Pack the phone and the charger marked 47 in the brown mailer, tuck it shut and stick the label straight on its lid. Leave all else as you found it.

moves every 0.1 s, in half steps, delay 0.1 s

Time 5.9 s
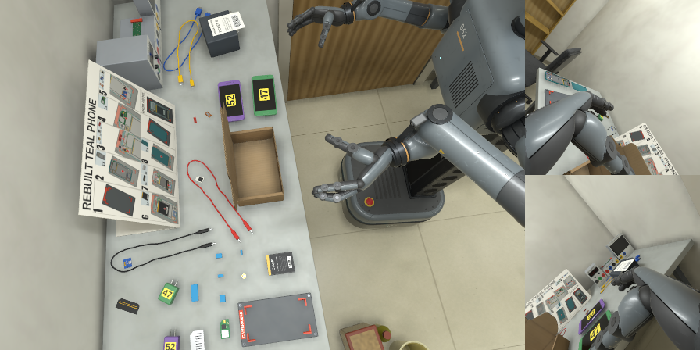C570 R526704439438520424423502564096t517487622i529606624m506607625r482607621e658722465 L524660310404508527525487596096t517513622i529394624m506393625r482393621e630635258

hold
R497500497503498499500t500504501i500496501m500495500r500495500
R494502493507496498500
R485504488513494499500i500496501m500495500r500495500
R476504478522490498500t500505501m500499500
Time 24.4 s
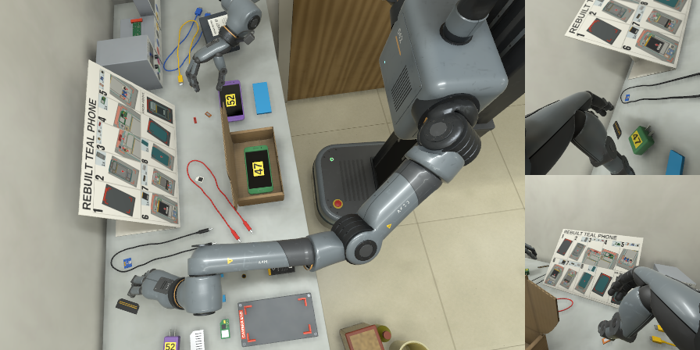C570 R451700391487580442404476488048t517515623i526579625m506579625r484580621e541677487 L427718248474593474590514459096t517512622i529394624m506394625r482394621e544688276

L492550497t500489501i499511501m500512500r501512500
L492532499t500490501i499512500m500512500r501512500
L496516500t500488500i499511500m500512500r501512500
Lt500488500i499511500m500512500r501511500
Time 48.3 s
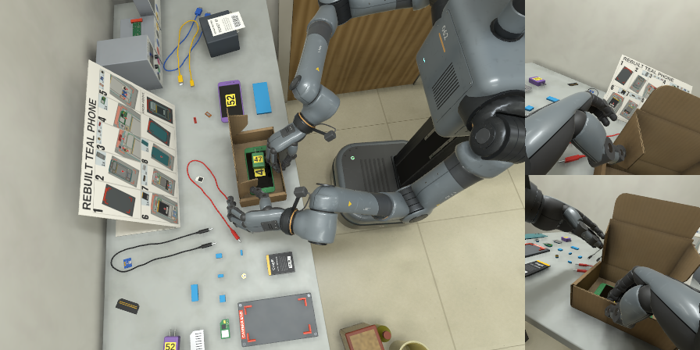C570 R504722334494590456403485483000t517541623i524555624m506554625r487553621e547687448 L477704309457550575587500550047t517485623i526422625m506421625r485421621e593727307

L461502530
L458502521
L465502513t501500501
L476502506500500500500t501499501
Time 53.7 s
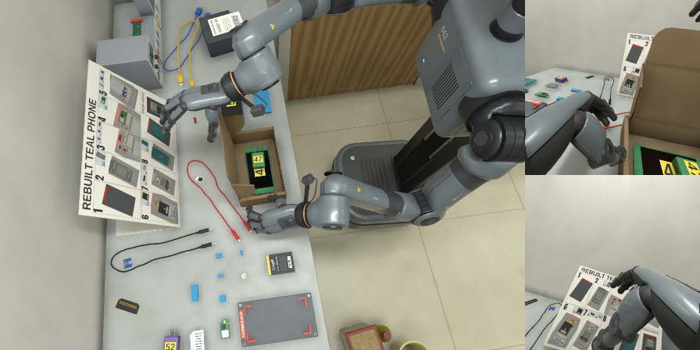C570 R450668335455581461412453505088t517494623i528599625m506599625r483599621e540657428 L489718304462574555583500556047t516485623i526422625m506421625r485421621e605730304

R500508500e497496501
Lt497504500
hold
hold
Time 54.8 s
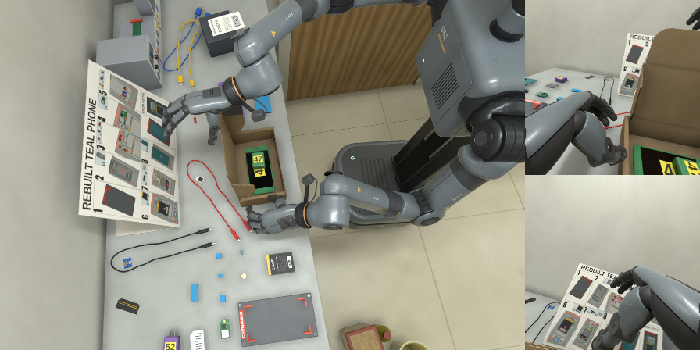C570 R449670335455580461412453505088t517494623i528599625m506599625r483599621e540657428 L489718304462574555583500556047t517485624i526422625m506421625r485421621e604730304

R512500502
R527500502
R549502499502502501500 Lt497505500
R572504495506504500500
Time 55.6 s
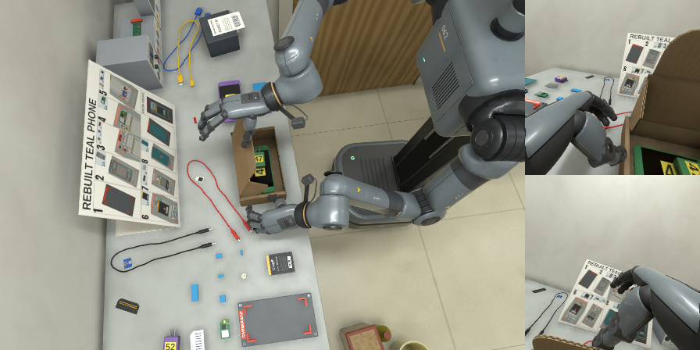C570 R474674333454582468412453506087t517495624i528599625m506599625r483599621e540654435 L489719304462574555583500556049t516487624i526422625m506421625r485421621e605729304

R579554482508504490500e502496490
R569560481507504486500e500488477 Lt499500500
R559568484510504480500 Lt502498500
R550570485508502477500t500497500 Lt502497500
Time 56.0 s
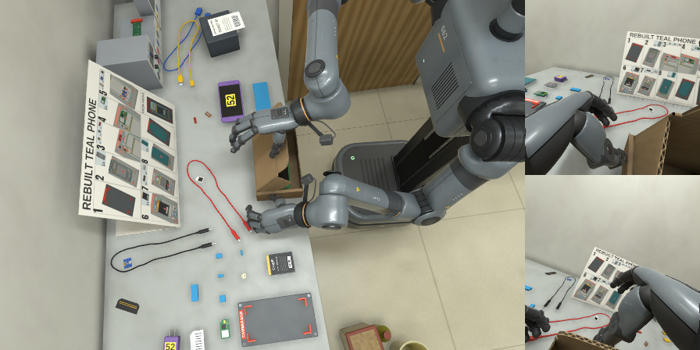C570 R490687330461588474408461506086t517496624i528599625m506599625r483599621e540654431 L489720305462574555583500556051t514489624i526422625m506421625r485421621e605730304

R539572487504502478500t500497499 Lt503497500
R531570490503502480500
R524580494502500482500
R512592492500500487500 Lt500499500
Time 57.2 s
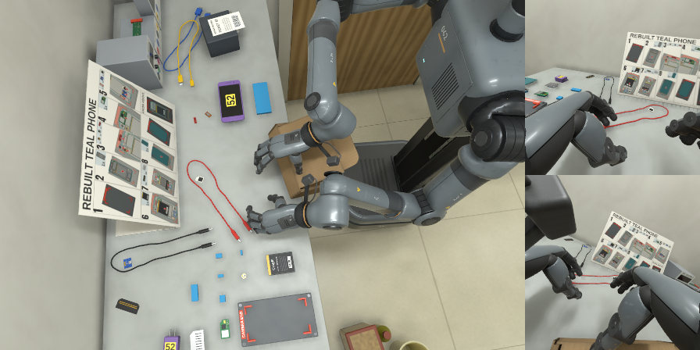C570 R501709328482596477402483506096t517487622i528599625m506599625r483599621e540663427 L489720304462574555583500556048t517486624i526422625m506421625r485421621e605730304

Rt498510502
Rt498510502
hold
Rt497506501
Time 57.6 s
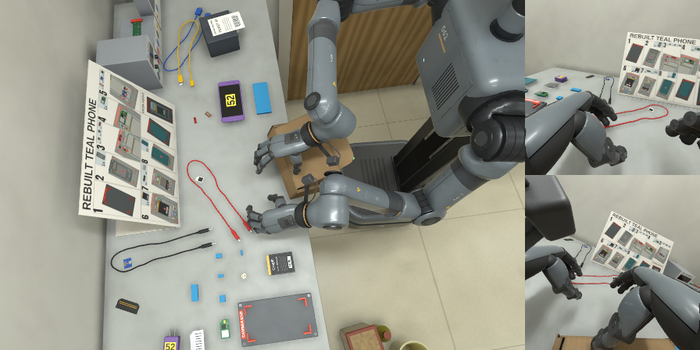C570 R501709328482596477402483506086t518496624i528599625m506599625r483599621e540663427 L489720304462574555583500556048t517486624i526422625m506421625r485421621e605730304

Rt496503500
hold
Rt495499499
Rt495497499
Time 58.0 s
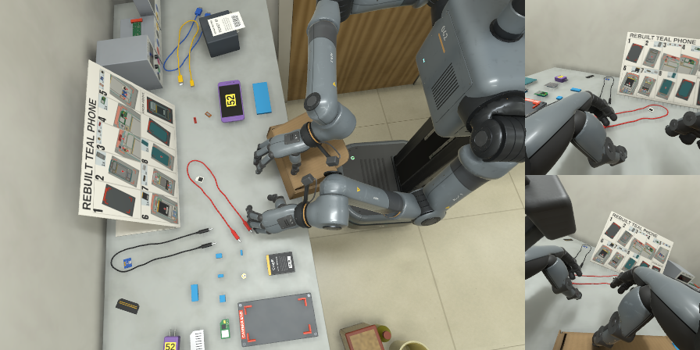C570 R501709328481595477402482506083t518500624i528599625m506599625r483599621e540663427 L489720304462574555583500556048t517486624i526422625m506421625r485421621e605730304

Rt496496499 L500500500501498498500t500496500i500503500m500504500r500504500
Rt501496500 L507496498504496495500t500495500m500502500
Rt502497500 L514490497508496490500t500499500i500501500m500501500r500501500
Rt503499500 L521486495514492484500t500498500i500503500m500501500r500501500
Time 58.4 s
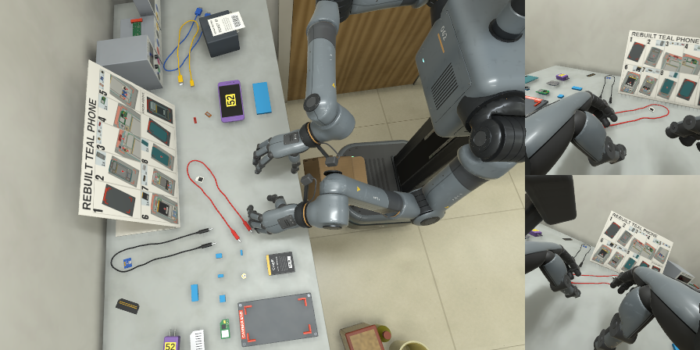C570 R500710328480595477402481506088t515495624i528599625m506599625r483599621e540663427 L490719304464574557581495558042t517482624i526424625m506423625r485424621e604730304

L527482491518488479500t501488498i499508499m500505499
Rt501500500 L531482490520488475500t500499500i500502500m500501500
L531482490520488475500i500498500
L531482492520486473500m500499500
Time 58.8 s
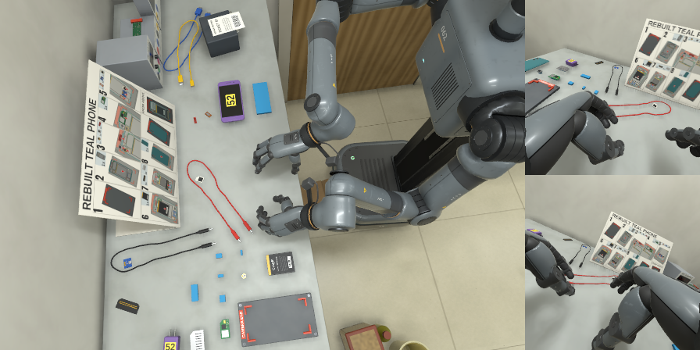C570 R500710328480595477402481506088t517495624i528599625m506599625r483599621e540663427 L497715303470571564573473563036t517479623i526427625m506425624r485424621e600729304

L533484493520486473500
L532484495522488474500e480490497
L532486495522488474500e485488484
L532488495520488473500e490488475
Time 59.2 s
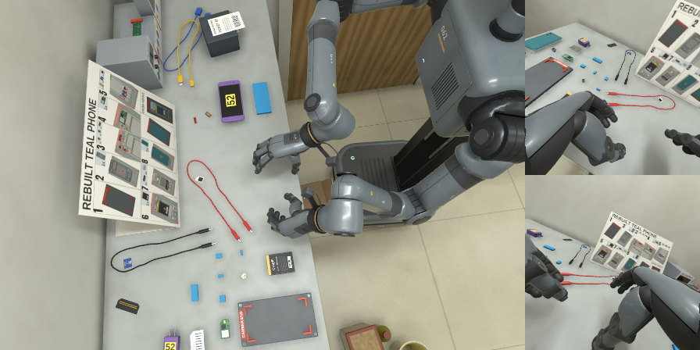C570 R500710328480595477402481506088t517495624i528599625m506599625r483599621e540663427 L504711302477564573559450563040t517481624i526425625m506425624r485424621e596727303

L531490497520488473500e496488471
L530490498520486473500e504484459
Re500508500 L530490500522486474500e521478433
L532492501522488474500e531472422
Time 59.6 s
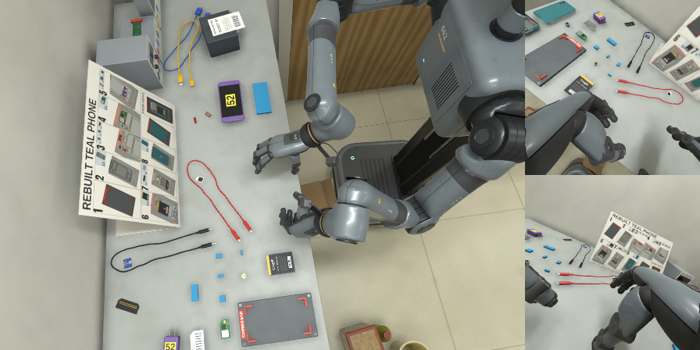C570 R500710328480595477402481506088t517495624i528599625m506599625r483599621e540663427 L511708302480556580540430559040t517481624i526425625m506425624r485424621e598724293

L535494502522488474500e533470429
L535492504522488474500e530472441
L534494506522488474500e528474453
L536494507520488473500e527476461
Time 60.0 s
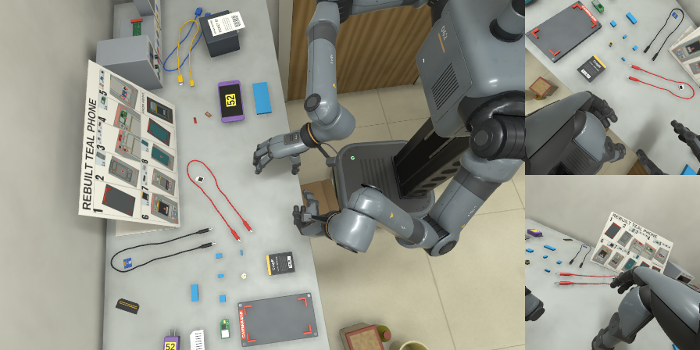C570 R500710328480595477402481506088t517495624i528599625m506599625r483599621e540664427 L519706302482546587519415549040t517481624i526425625m506425624r485424621e605718280

R500500500 L536494507520488473500e527480467
L537496509522486474500e529484474
L538496512522486474500e529488479
L540496513522488474500e530488481
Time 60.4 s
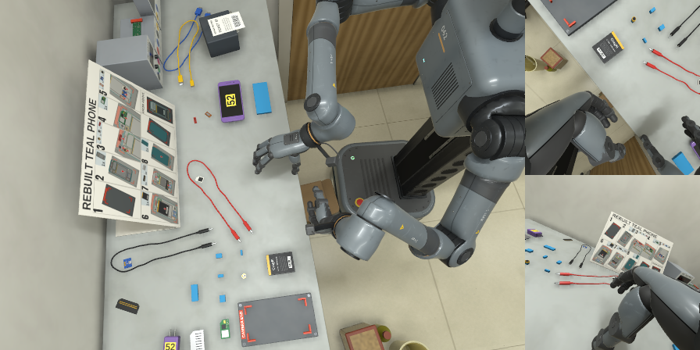C570 R500710328480595477402481506088t517495624i528599625m506599625r483599621e540664427 L527705305480535591497407536040t517481624i526425625m506425624r485424621e611714274

L540496513522488474500e535486481
L541496517522488474500e539486482
L542496520520488473500e543486482
L546496521520486473500e547484483
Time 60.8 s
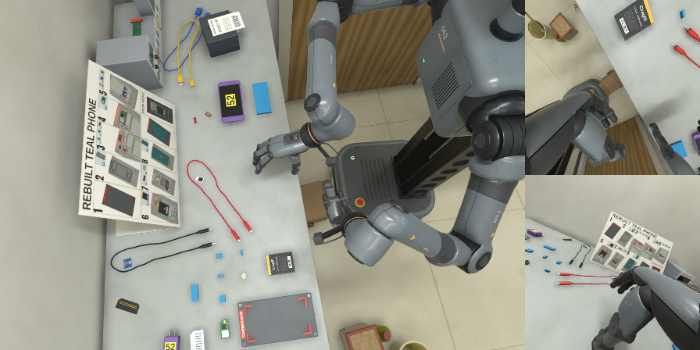C570 R500710328480595477402481506088t517495624i528599625m506599625r483599621e540664427 L536703309477524594476405519040t517481624i526425625m506425624r485424621e620712271

L547494522522486474500e550484485
L547494524522488476500e552482487
L541496522518490479500e547480488
L531498516512494485500e538482490
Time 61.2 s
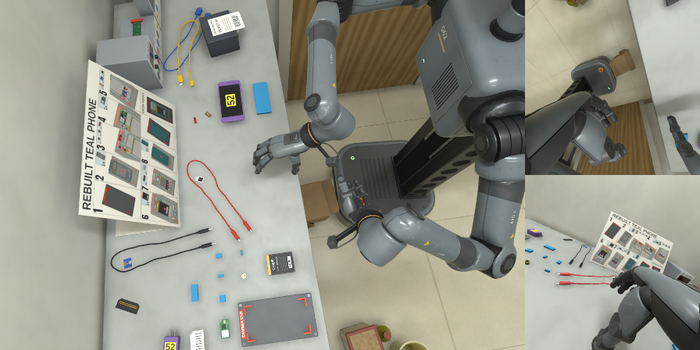C570 R500710328480595477402481506088t517495624i528599625m506599625r483599621e540664427 L545702313471514594458409501040t517481624i526425625m506425624r485424621e631708268

L519498511508496490500e524486494
L509500505
hold
L500500500
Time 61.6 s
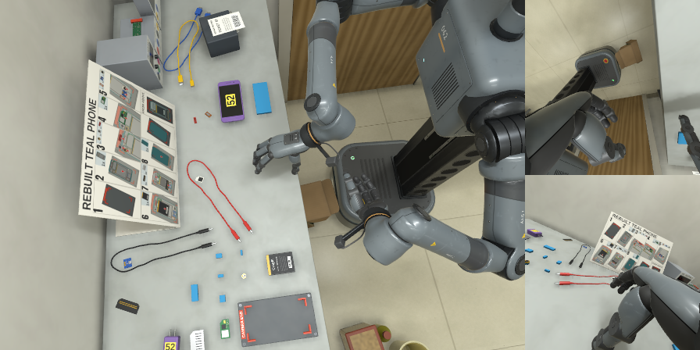C570 R500710328480595477402481506088t517495624i528599625m506599625r483599621e540664427 L548701315469512594454411497040t517481624i526425625m506425624r485424621e635706267

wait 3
L502500501
hold
hold
R508502512t500501500i500499500m500499500 L500504500499504504500t500501500i500499500m500499500e504494495
R520504527499498497500t500507500i499493500m500494500r501494500 L501512498497506508500t500507500i501494500m500493500r499494500e509488493
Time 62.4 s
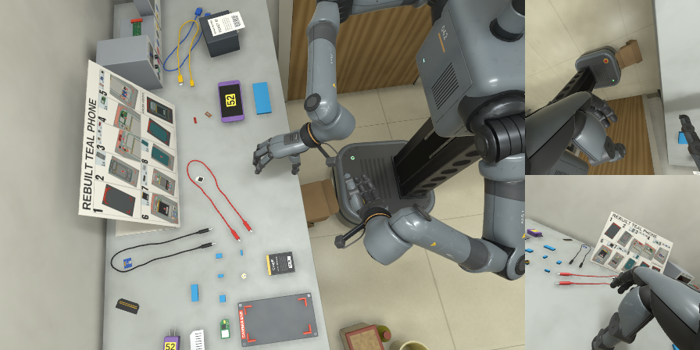C570 R501710329480595477402481506088t517495624i528599625m506599625r483599621e540664428 L548702315471512595455411498040t517481624i526425625m506425624r485424621e635705267

R536510545500496496500t500512500i499488500m500489500r501489500 L501522496494510515500t500510500i501490500m500490500r499490500e516482491
R549514563500496494500t500511500i499489500m500488500r501489500 L502530494494516523500e519478490
R558520575501496492500t500503500i500499500m500499500r501494500 L501536492492518527500e521478491
R558524579501496492500t500514500i499493500m500496500r500496500 L501538492490520526500r500499500e516490497
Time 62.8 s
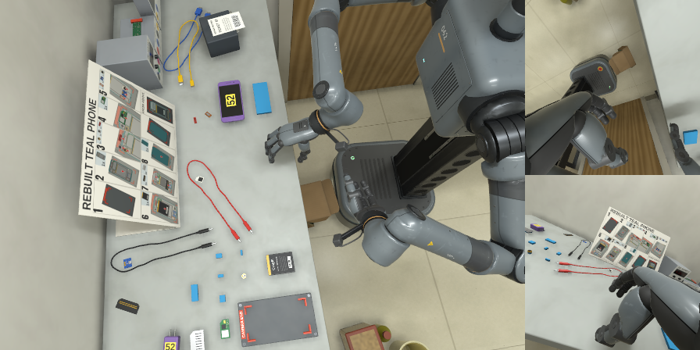C570 R511713341485596476401485503065t517506624i527587625m506588625r484587621e540665442 L548708313479513597469405506059t517491624i527415625m506415624r484415621e639701265

R555530582501494492500t500502500i500499500m500499500 L501538492490520528500
R554534584500494489500t500512499i499493499m500495499 L501538492490518528500
R550536585500494489500t500496500i500501500m500498500 L501538492490518528500
R546540583502494490500i500501500 L500538494490520528500
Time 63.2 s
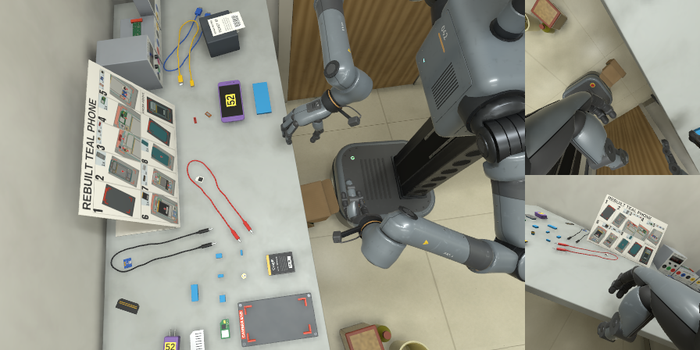C570 R522720360492597475400491499053t517515624i527583624m506585624r484585621e545666461 L549717312490517598492402516060t517491624i527415625m506415624r484415621e642703267

R542546582502494490500 L501538492491520529500
R538550582502494490500 L501538492491520529500
R532554582502494490500 L501538492490518528500
R527558583500494489500 L501538492490518528500
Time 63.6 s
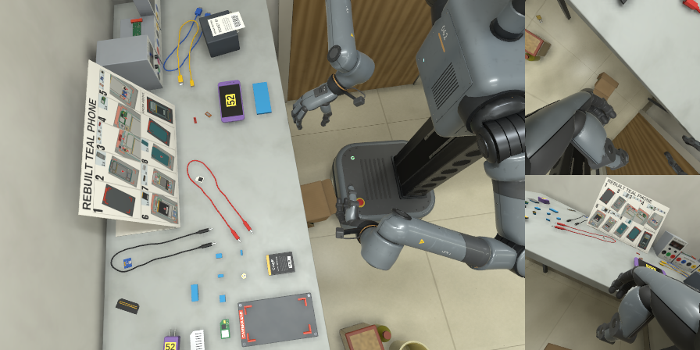C570 R531731378500597476400498494059t517509624i527585625m506585625r484585621e556666479 L549725310501523597516404522060t517491624i527415625m506415624r484415621e644705269

R521560580500494489500 L501538492490520528500
R518562579500494489500 L501538492490520528500
R513566580502494490500 L503538492490518528500
R509568578502494490500 L503538492491518529500
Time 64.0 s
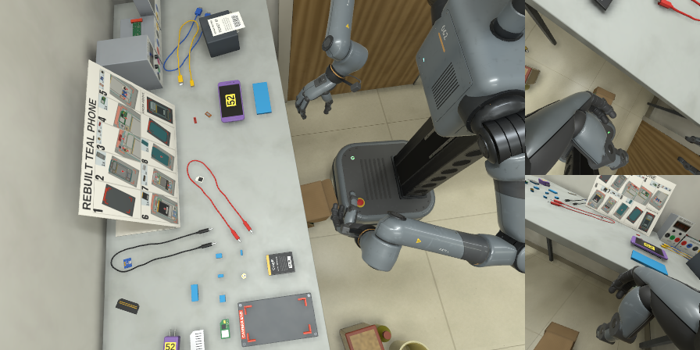C570 R535745395508597476401506490059t517509624i527585625m506585625r484585621e569664492 L550734308509531595539412525060t517491624i527415625m506415624r484415621e648706272

R506568577500494489500 L500538494491520529500
R503570578499494491500 L501538492490520528500
R499570577501494492500 L503538492490518526500
R499568572501494492500 L503538492490518526500
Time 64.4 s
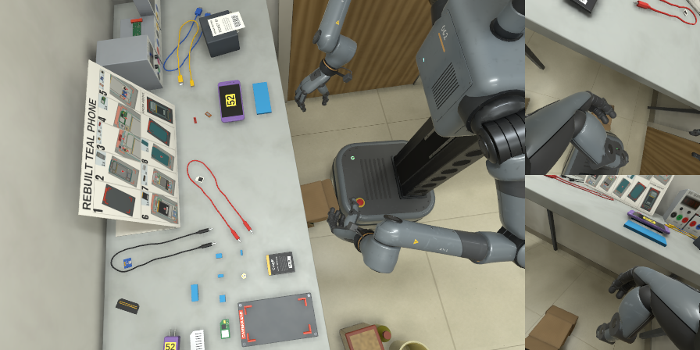C570 R536760412516596477402513485059t517509624i527585625m506585625r484585621e578663498 L551743306515540590561424523060t517491624i527415625m506415624r484415621e650708274

R499556561501496492500 L501538492490520528500
R500542547500498494500 L503538492491520529500
R498524527 L503538492491518529500
R498510510501498498500 L503538492490518528500
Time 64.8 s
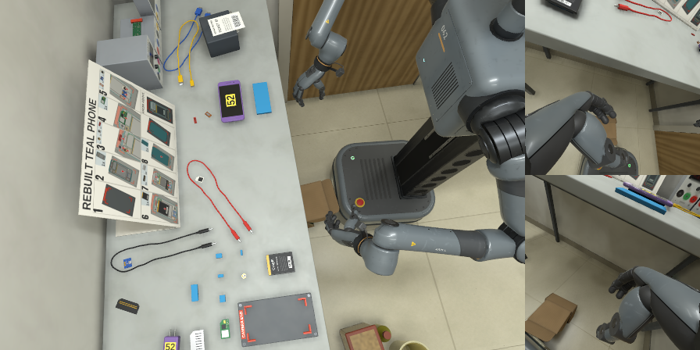C570 R536770422521595477403517482059t517509624i527585625m506585625r484585621e580663499 L551752304518550585578441518060t517491624i527415625m506415624r484415621e653710277

L503536492490520528500
R500500500500500500500 L503538492490520528500
R500500500 L503538492490520528500
L505538493490520528500
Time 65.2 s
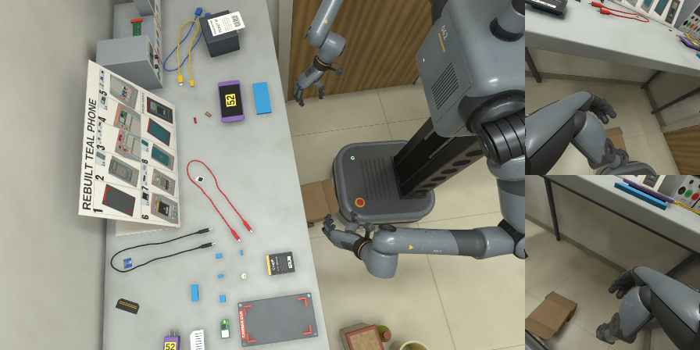C570 R536770423521595478403518482059t517509624i527585625m506585625r484585621e580663499 L552761302519560577591460509060t517491624i527415625m506415624r484415621e654711280

L505538493491518529500
L503538492492518527500
L503538492490520526500
L503538492490520528500
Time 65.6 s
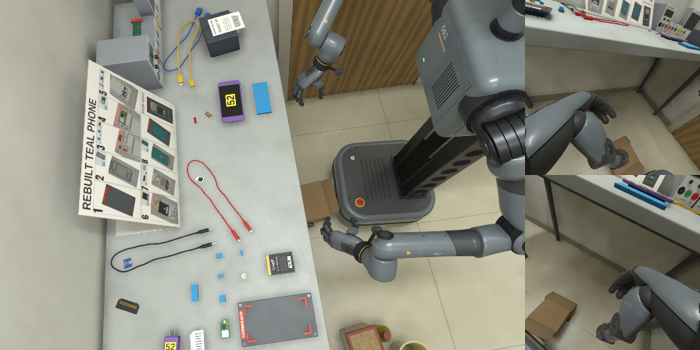C570 R536770423521595478403517482059t517509624i527585625m506585625r484585621e580663499 L553769301516569570598480497060t517491624i527415625m506415624r484415621e655713283

L505536493490518526500
L505532493491516524500
L504526495493514519500
L501516496496508511500
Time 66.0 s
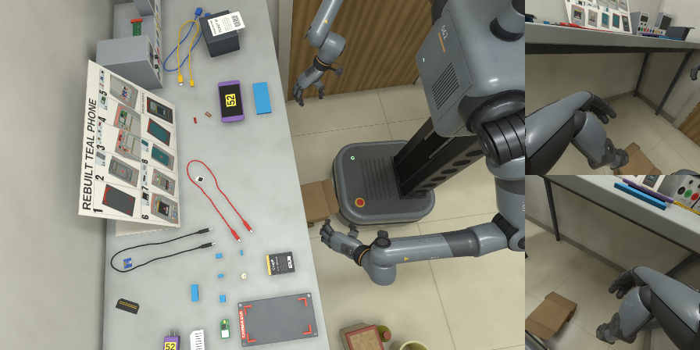C570 R536770423521595478403517482059t517509624i527585625m506585625r484585621e580663499 L554777299511576564599497485060t517491624i527415625m506415624r484415621e654715285

L499508497498504506500
L500502500
hold
hold
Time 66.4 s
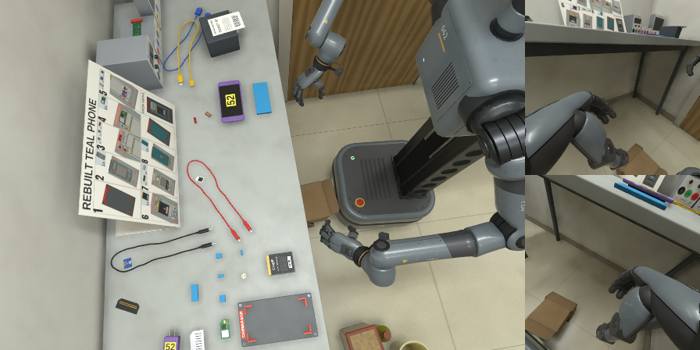C570 R536770423521595478403517482059t517509624i527585625m506585625r484585621e580663499 L554778299511577563599500484060t517491624i527415625m506415624r484415621e654716285

hold
hold
hold
R503498499
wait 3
R500502500 L498502499
R500506500e500506500 L500506500e500512504
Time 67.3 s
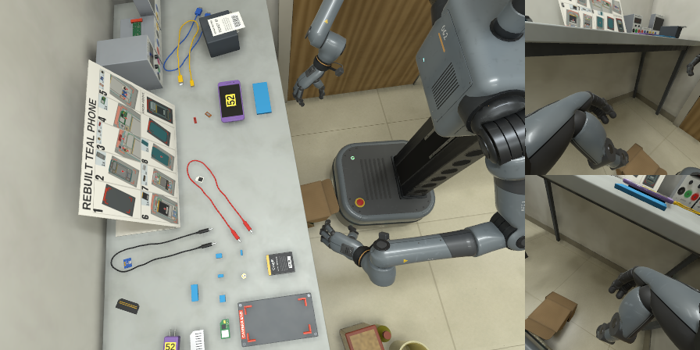C570 R536770422521595478403517482059t517509624i527585625m506585625r484585621e580663499 L553778299511577563599500484060t517491624i527415625m506415624r484415621e654716285

R500512500e500512500 L500512500e500518504
R500518500e500518500 L500518500e501522503
R500524500e500524500 L500524500e500526500
R500532500e500532500 L500532500e500532500
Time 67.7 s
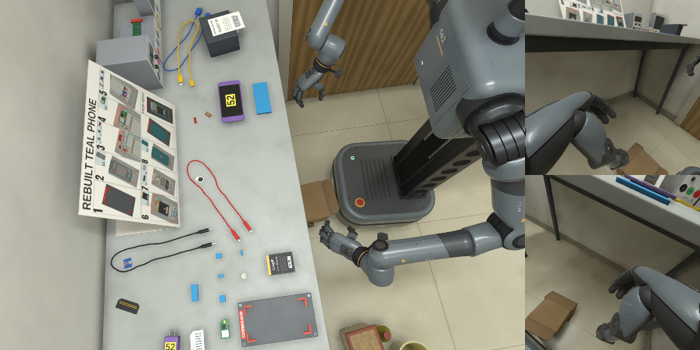C570 R536774422521595478403517482059t517509624i527585625m506585625r484585621e580667499 L553782299511577563599500484060t517491624i527415625m506415624r484415621e654720286

R500538500e500538500 L500538500e500536500
R500544500e500542500 L500542500e500540500
R500548500e498546499 L500548500e497544501
R500550500e498548499 L500550500e497544501
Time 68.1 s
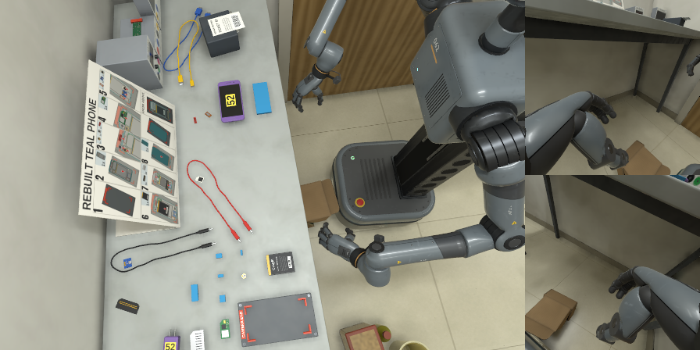C570 R536784422521595478403518482059t517509624i527585625m506585625r484585621e579677499 L553791299511577563599500484060t517491624i527415625m506415624r484415621e653729286

R500546500e500546500 L500548500e499542502
R500540500e500542500 L500542500e500540500
R500538500e500538500 L500538500e500540500
R500540500e500540500 L500538500e502540501
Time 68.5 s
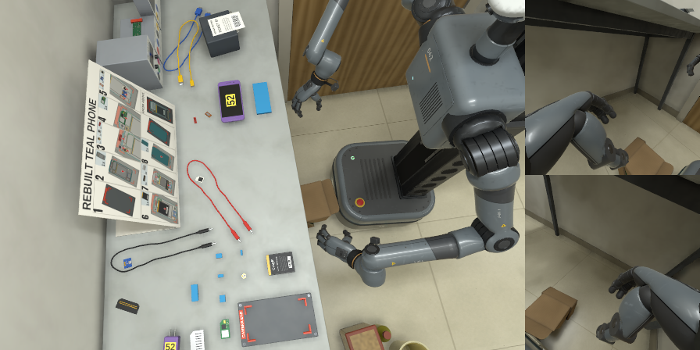C570 R536793422521595478403518482059t517509624i527585625m506585625r484585621e579686499 L553801299511577563599500484060t517491624i527415625m506415624r484415621e653738286

R500540500e500540500 L501540498e502540501
R500538500e500540500 L501538498e503540499
R500540500e500540500 L500540500e501540498
R500542500e500542500 L500542500e500540500
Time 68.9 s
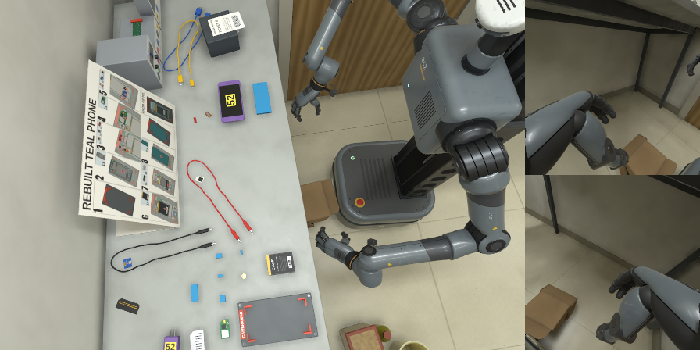C570 R536802422521595478403518482059t517509624i527585625m506585625r484585621e579695499 L553810299511577563599500484060t517491624i527415625m506415624r484415621e653747286

R500540500e500542500 L500542500e500540500
R500538500e500540500 L500538500e502540501
R500538500e500538500 L500538500e502540501
R500542500e500542500 L500542500e500540500
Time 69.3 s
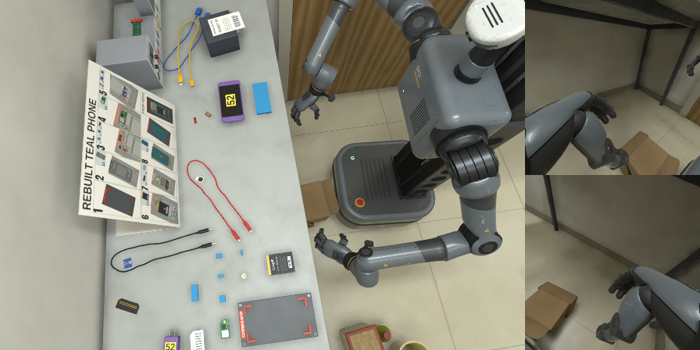C570 R536811422521595478403518482059t517509624i527585625m506585625r484585621e579704499 L553819299511577563599500484060t517491624i527415625m506415624r484415621e653756286

R500542500e500542500 L500542500e500540500
R500540500e500540500 L500540500e500540500
R500538500e500540500 L500538500e502540501
R500538500e500540500 L502538501e502540501
